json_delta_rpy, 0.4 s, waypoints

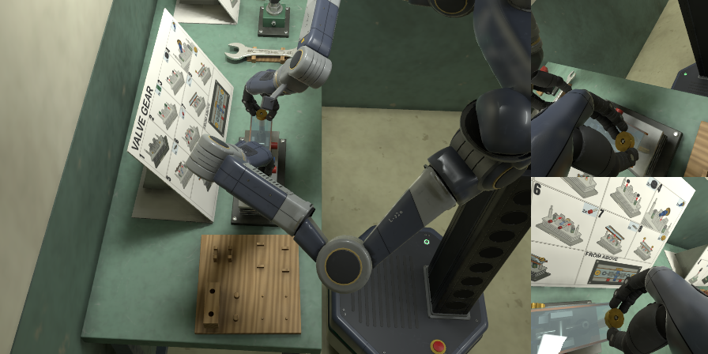R 477 -94 140, 0 0 -100, 81 -58 0, 23, tips 11 27 124, 25 64 124, 7 66 124, -10 43 56, -22 42 50. L 476 101 139, 0 -1 -100, 56 83 -1, 23, tips 20 -26 125, 21 -66 125, 5 -62 125, -10 -41 56, -22 -41 51. Base. Camera 416 814 1217, 3 -56 -83, -100 -5 0

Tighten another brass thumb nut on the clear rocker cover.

{"right": {"position": {"x": 0.1, "y": -0.8, "z": -0.1}, "rotation": {"roll": -0.1, "pitch": 0.1, "yaw": -0.3}, "grip": 0.33, "thumb": {"thumb_x": 2.4, "thumb_y": -4.2, "thumb_z": 0.1}, "index": {"index_x": -0.1, "index_y": 5.7, "index_z": 1.0}, "middle": {"middle_x": -0.6, "middle_y": 3.5, "middle_z": 1.1}, "ring": {"ring_x": 0.1, "ring_y": -2.0, "ring_z": 5.7}, "little": {"little_x": 1.0, "little_y": -2.6, "little_z": 5.1}}, "left": {"position": {"x": 0.0, "y": 0.0, "z": -0.1}, "rotation": {"roll": 0.1, "pitch": 0.1, "yaw": 0.0}, "grip": 0.34, "thumb": {"thumb_x": -5.2, "thumb_y": 3.8, "thumb_z": -0.4}, "index": {"index_x": 1.7, "index_y": -3.4, "index_z": 0.1}, "middle": {"middle_x": 1.0, "middle_y": -7.6, "middle_z": 0.0}, "ring": {"ring_x": 0.0, "ring_y": 1.0, "ring_z": 5.2}, "little": {"little_x": 0.0, "little_y": 1.8, "little_z": 4.6}}}
